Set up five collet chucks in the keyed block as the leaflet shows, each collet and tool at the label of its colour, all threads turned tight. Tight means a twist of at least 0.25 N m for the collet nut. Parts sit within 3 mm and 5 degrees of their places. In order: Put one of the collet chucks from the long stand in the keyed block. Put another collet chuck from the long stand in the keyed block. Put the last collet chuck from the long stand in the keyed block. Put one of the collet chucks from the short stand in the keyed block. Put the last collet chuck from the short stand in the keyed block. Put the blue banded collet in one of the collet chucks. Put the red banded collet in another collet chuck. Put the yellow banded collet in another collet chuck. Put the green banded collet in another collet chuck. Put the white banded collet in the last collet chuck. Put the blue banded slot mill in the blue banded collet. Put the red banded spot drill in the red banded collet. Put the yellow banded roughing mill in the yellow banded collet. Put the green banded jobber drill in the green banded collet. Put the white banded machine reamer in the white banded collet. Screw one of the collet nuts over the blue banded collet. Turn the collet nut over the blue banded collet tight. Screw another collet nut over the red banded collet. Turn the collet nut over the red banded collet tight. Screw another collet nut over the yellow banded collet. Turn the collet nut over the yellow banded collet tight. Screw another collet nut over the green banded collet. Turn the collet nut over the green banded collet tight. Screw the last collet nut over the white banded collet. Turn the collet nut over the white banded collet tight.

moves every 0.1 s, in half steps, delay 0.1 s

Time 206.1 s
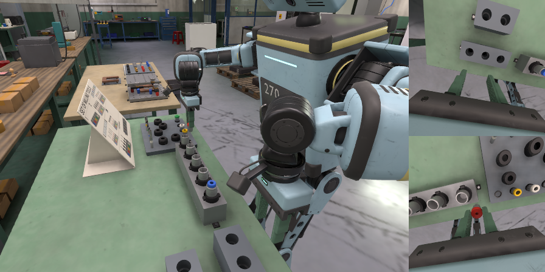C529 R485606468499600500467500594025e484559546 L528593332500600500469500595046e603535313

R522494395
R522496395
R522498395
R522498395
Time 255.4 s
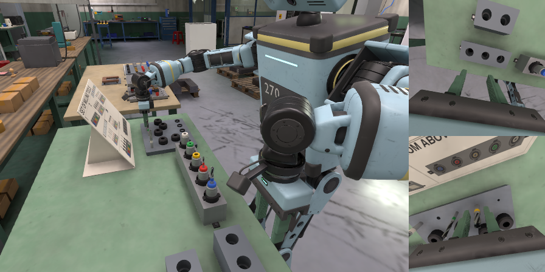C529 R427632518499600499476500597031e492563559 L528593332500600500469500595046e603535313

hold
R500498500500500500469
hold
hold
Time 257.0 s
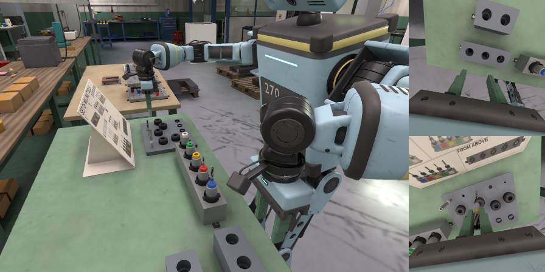C529 R438602503498600499476500597013e492553561 L528593332500600500469500595046e603535313

R560490412
R560488412
R559488410e476496458
R559490410
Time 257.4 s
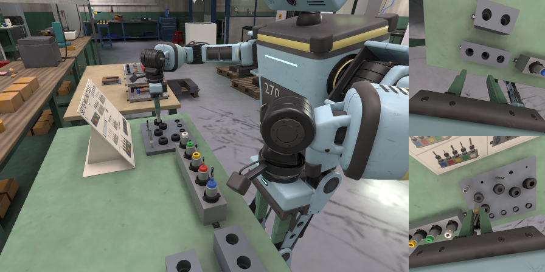C529 R451600483499600499476500597013e488553554 L528593332500600500469500595046e603535313

R560490412
R560486412
R560488412
R559490413
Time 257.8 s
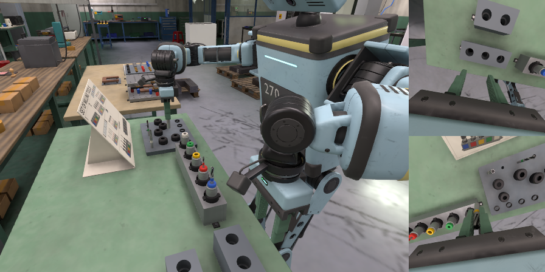C529 R465597464499600499476500597013e482553542 L528593332500600500469500595046e603535313

R558490411
R560490412
R560488412
R560488412
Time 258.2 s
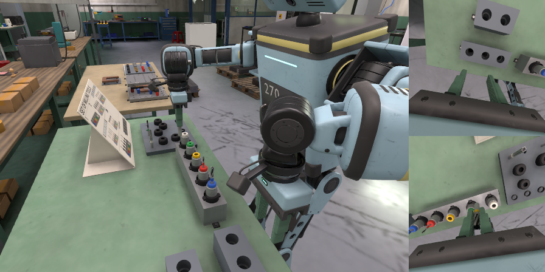C529 R477595447499600499476501597013e478553525 L528593332500600500469500595046e603535313

R558492416
R553496423
R539502443
R524508465
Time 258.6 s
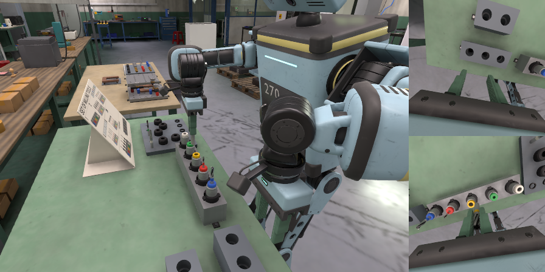C529 R491594427499600499476500597013e478552505 L528593332500600500469500595046e603535313

R510506485
R502502496
hold
R500500500
R500502500
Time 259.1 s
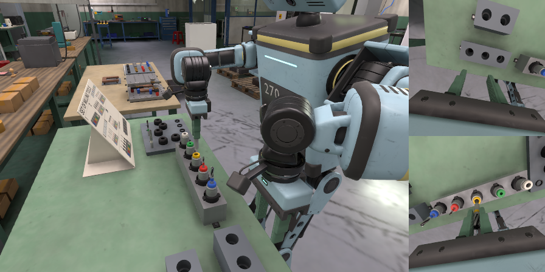C529 R493595424499600499476501597013e479553501 L528593332500600500469500595046e603535313

R500510500
R500520500
R498526501
R497526499
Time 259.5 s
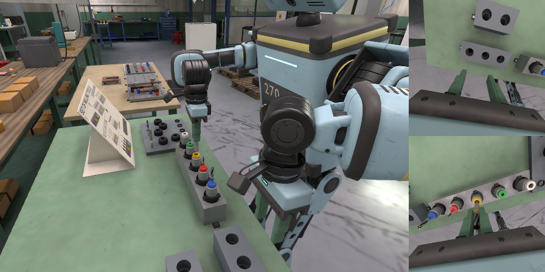C529 R493597424499600499476501597013e479554501 L528593332500600500469500595046e603535313

R499526498
R502528499
R500532500
R500532500
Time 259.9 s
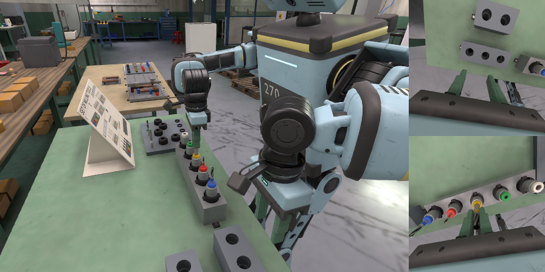C529 R493604424499600499476501597013e480557501 L528593332500600500469500595046e603535313

R500526500
R500518500
R500510500
hold
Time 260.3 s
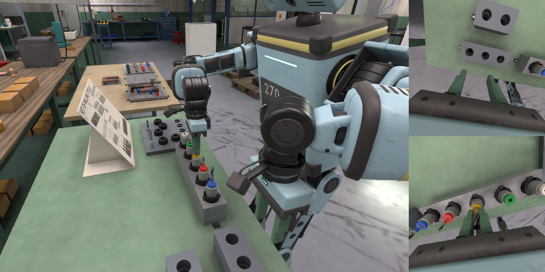C529 R493609424499600499476501597013e480560501 L528593332500600500469500595046e603535313

hold
hold
R500500500
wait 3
R500500500500500500515
hold
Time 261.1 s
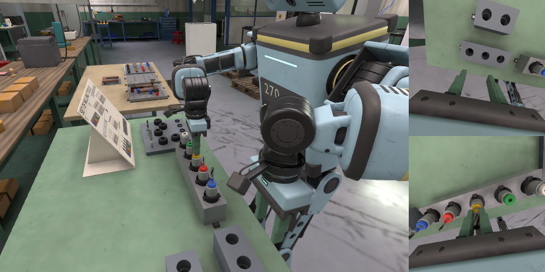C529 R493609424499600499476501597013e480560501 L528593332500600500469500595046e603535313

hold
hold
R500494500
R500482500
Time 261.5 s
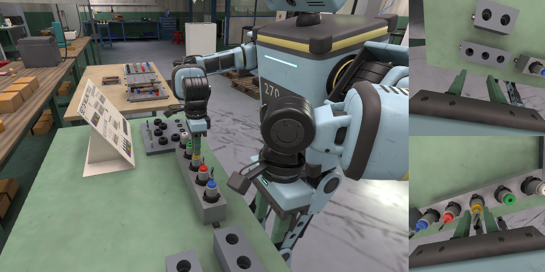C529 R493609424499600499476501597028e480560501 L528593332500600500469500595046e603535313

R500462500500498500500
R500438500
R493430508500498500497
R473444534
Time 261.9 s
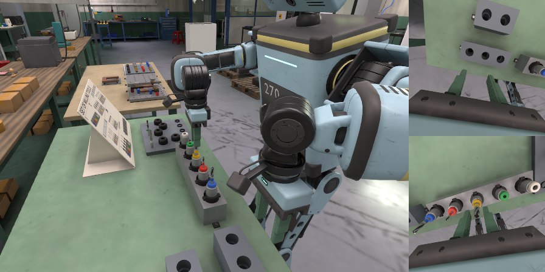C529 R493601424499600499475501597028e479556501 L528593332500600500469500595046e603535313

R456472560502498499500
R444500576
R440516581499498498500
R440522581
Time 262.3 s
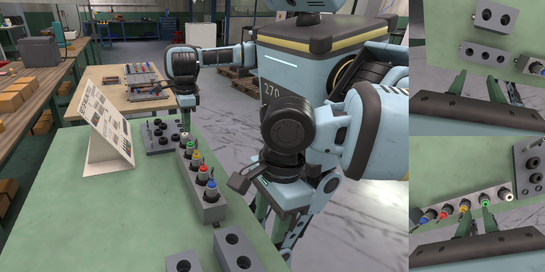C529 R482595437499600499473501596025e478552512 L528593332500600500469500595046e603535313

R441522582500498500500
R441522582501496502500
R439522582
R439522582502498499500
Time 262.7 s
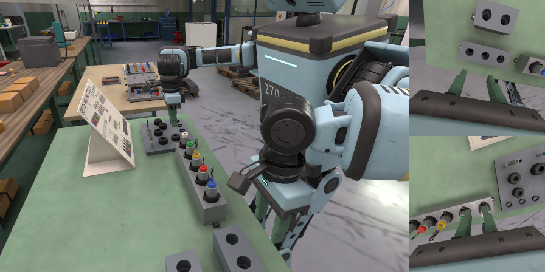C529 R469599455499600499471501596025e479554531 L528593332500600500469500595046e603535313

R439522582
R440522581500498500500
R441522582
R440520583501498502500
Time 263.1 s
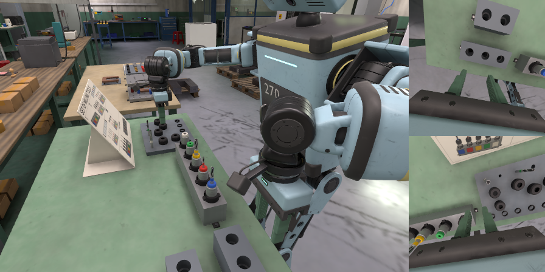C529 R457604471500600499470501595025e484555545 L528593332500600500469500595046e603535313

R439520582501498502500
R440522581500498500500
R442522580500498500500
R444522576501498502500
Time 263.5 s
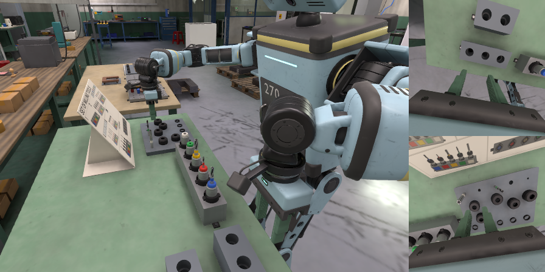C529 R443608489500600499468501595025e488556554 L528593332500600500469500595046e603535313

R453522566501498502500
R468522544
R482518524
R492510509
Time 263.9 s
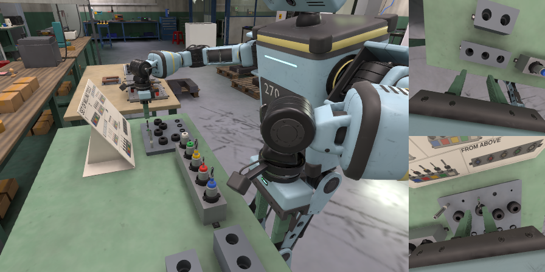C529 R432614504500600499467501594025e490557557 L528593332500600500469500595046e603535313

hold
hold
R502512499
R502526499
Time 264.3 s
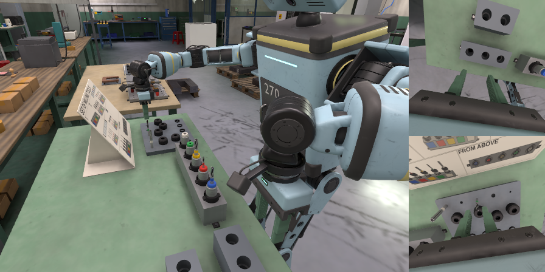C529 R431615504499600499467500594025e490557557 L528593332500600500469500595046e603535313

R503538501
R501546502
R501550502
R502548499
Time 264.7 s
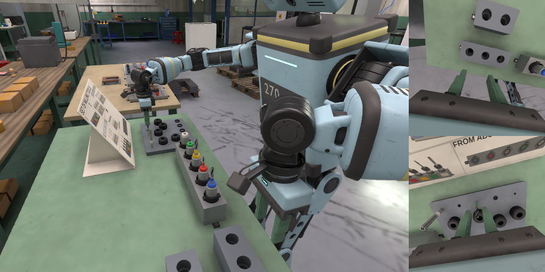C529 R432622504499600499467500594025e490560556 L528593332500600500469500595046e603535313

R502540499
R502528499
R500514500
hold
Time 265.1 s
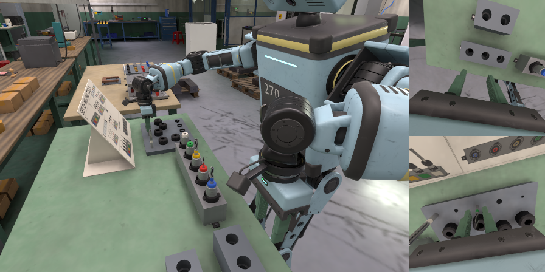C529 R432632504499600499467501594025e490564555 L528593332500600500469500595046e603535313

hold
R500500500500500500475
hold
hold
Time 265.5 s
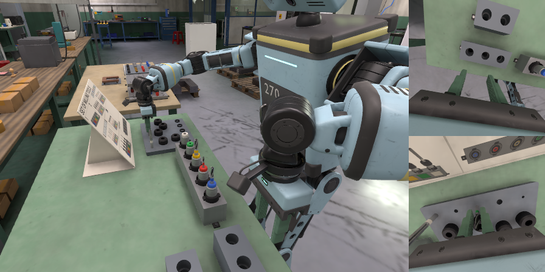C529 R432632504499600499467501594017e490564555 L528593332500600500469500595046e603535313

hold
R500496500
R500484500
R501468497
R512450484
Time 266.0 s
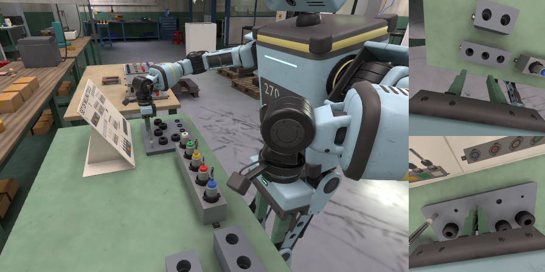C529 R432630504499600499467500594007e490564556 L528593332500600500469500595046e603535313

R527440466
R544446449e496476500
R555456436
R560460428
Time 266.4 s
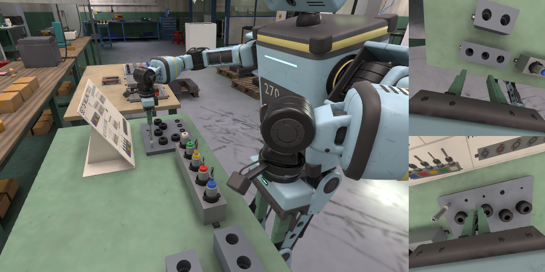C529 R438619498499600499467500594007e490559557 L528593332500600500469500595046e603535313

R562462427
R562462427
R562462427
R564464426
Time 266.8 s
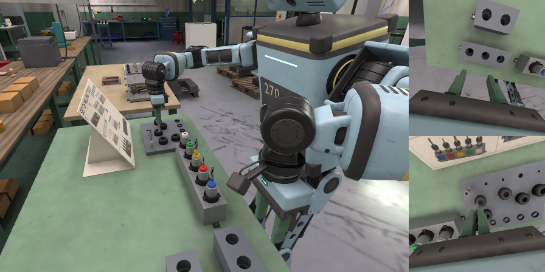C529 R450611484499600500467500594007e487557552 L528593332500600500469500595046e603535313

R562462427
R561462426
R561466426
R564470426
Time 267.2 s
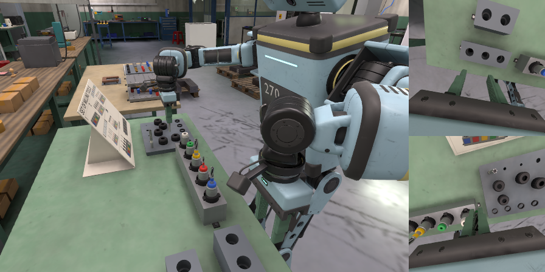C529 R466602466499600499467500594007e483556542 L528593332500600500469500595046e603535313

R565476425e483488434
R562484427
R556492433
R542502453
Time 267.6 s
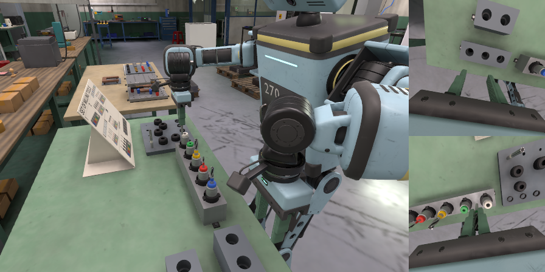C529 R480596450499600500467500594007e479554527 L528593332500600500469500595046e603535313

R527508471
R513508486
hold
hold
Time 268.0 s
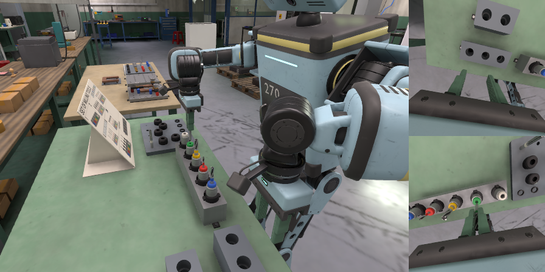C529 R487597442499600499467500594007e478555519 L528593332500600500469500595046e603535313

hold
R498510501
R498522501
R498526501
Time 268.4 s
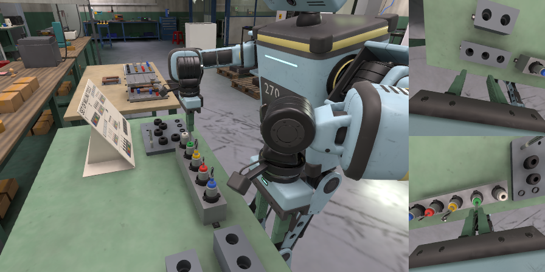C529 R487598442499600499467501594007e478555520 L528593332500600500469500595046e603535313

R498526501
R500532500
R500536500
R500530500
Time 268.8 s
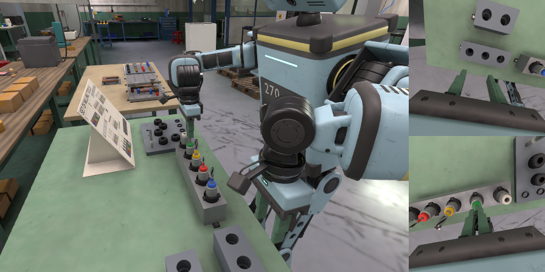C529 R487606442500600499467501594007e479559520 L528593332500600500469500595046e603535313

R500522500
hold
R500502500
hold
hold
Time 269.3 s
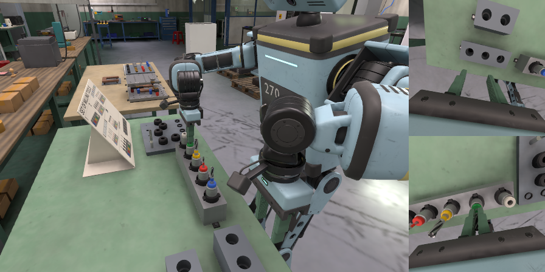C529 R487609442499600499467501594007e479561520 L528593332500600500469500595046e603535313

R500504500500500500515
hold
hold
hold
R500490500
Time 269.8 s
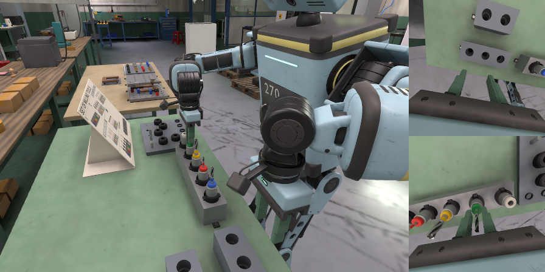C529 R487610442499600499467501594022e479561520 L528593332500600500469500595046e603535313

R500476500
R499456498
R499436498
R493426504500500500507
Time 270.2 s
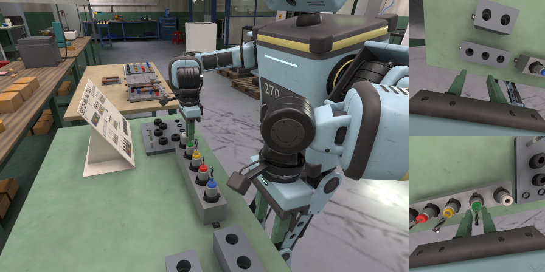C529 R486605442499600499467501594022e479558520 L528593332500600500469500595046e603535313

R479430516
R459456533
R440496548
R427526558
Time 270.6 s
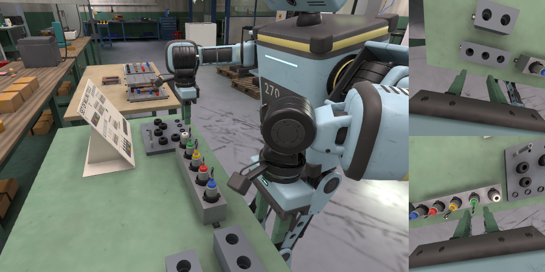C529 R482591446499600499467501594029e478551523 L528593332500600500469500595046e603535313

R426538559
R427540558
R429540557
R429540557
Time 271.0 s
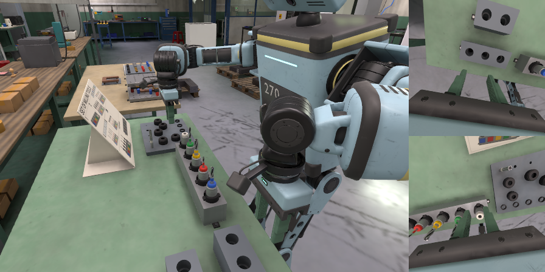C529 R467597457500600499467501594029e480554535 L528593332500600500469500595046e603535313

R429540557
R430540554
R435540551
R450536541
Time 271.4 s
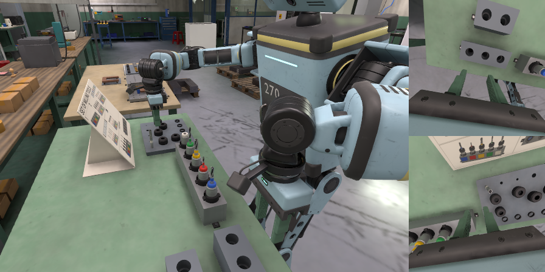C529 R449607471500600499467501594029e483557542 L528593332500600500469500595046e603535313

R468530528
R483520514
hold
hold
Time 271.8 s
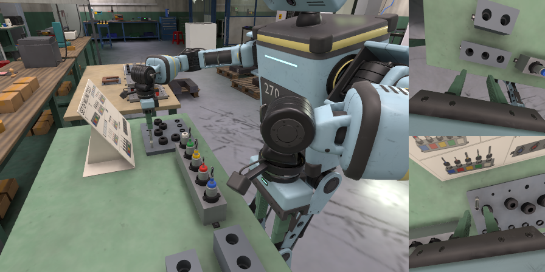C529 R442613477500600499467501594029e484559543 L528593332500600500469500595046e603535313

hold
hold
R499514498
R499528498
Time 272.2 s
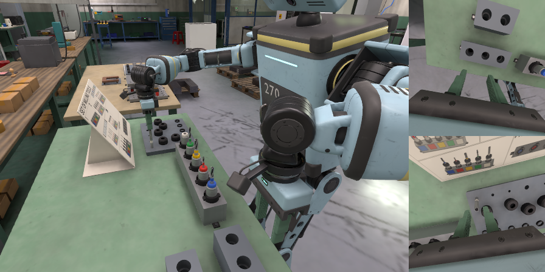C529 R441614477499600499467501594029e484559543 L528593332500600500469500595046e603535313

R502542499
R502548499
R500554500
R500550500
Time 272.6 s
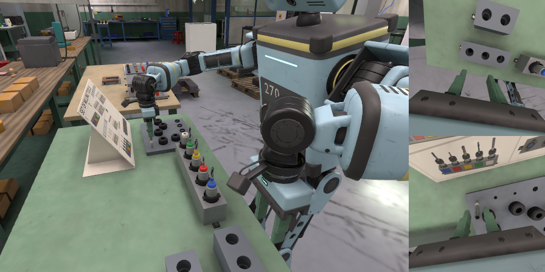C529 R441623477499600499467501594029e484563543 L528593332500600500469500595046e603535313

R502542499
R500530500
R500516500
R500504500
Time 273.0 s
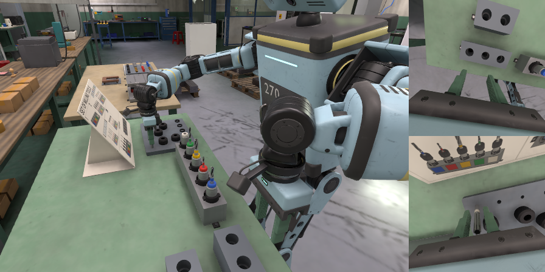C529 R441631477499600499467501594029e485567542 L528593332500600500469500595046e603535313

R500500500
R500500500500500500471
hold
hold
hold
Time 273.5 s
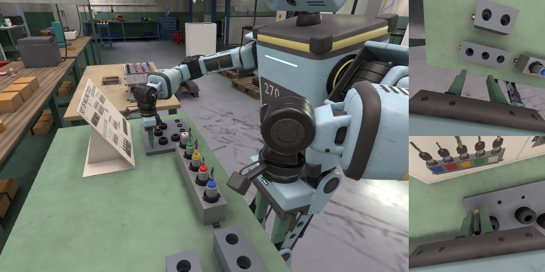C529 R441632477499600499467501594012e485567541 L528593332500600500469500595046e603535313

R500496500
R500484500
R502468499
R512450493
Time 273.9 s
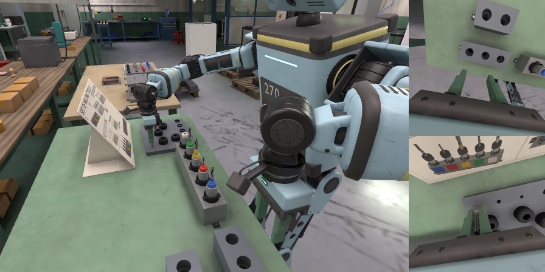C529 R441630477499600499467501594012e485566542 L528593332500600500469500595046e603535313

R529436486
R548432479
R565436472
R572438468
